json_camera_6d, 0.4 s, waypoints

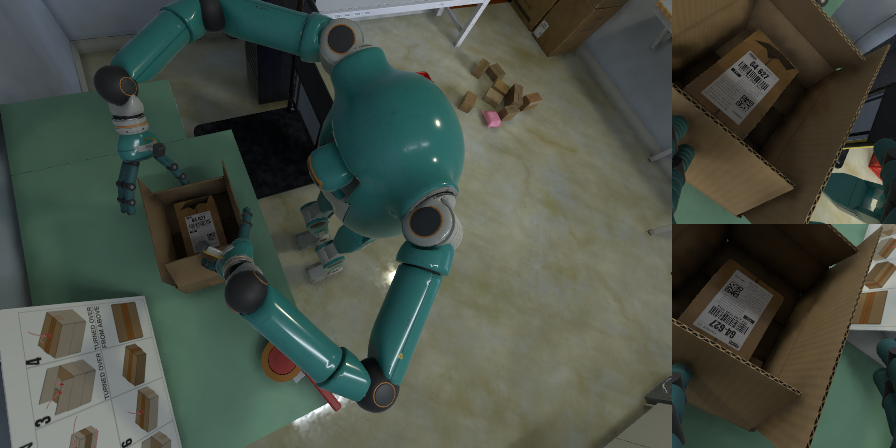R -421 -73 741, 3 84 54, -46 49 -74, 126, tips 0 -77 145, 12 74 147, -12 74 147. L -250 33 731, -42 -35 84, 59 -81 -4, 126, tips 0 75 145, 12 -76 146, -12 -74 146. Base. Camera 931, 21 -33 -92
{"right": {"position": [-0.421, -0.073, 0.741], "rotation": [0.886, 0.228, -0.404, -0.463, 0.490, -0.739], "gripper": 0.126, "thumb": [0.000, -0.077, 0.145], "index": [0.012, 0.074, 0.147], "middle": [-0.012, 0.074, 0.147]}, "left": {"position": [-0.250, 0.033, 0.731], "rotation": [-0.690, -0.476, -0.545, 0.589, -0.807, -0.040], "gripper": 0.126, "thumb": [0.000, 0.075, 0.145], "index": [0.012, -0.076, 0.146], "middle": [-0.012, -0.074, 0.146]}, "base": [0.000, 0.000, 0.000]}

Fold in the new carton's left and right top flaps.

{"right": {"position": [-0.417, -0.030, 0.772], "rotation": [0.884, 0.228, -0.408, -0.467, 0.483, -0.741], "gripper": 0.126, "thumb": [0.000, -0.073, 0.146], "index": [0.012, 0.074, 0.147], "middle": [-0.012, 0.073, 0.147]}, "left": {"position": [-0.271, 0.019, 0.776], "rotation": [-0.687, -0.473, -0.551, 0.592, -0.804, -0.048], "gripper": 0.126, "thumb": [0.000, 0.076, 0.146], "index": [0.012, -0.073, 0.147], "middle": [-0.012, -0.074, 0.146]}, "base": [0.000, 0.000, 0.000]}
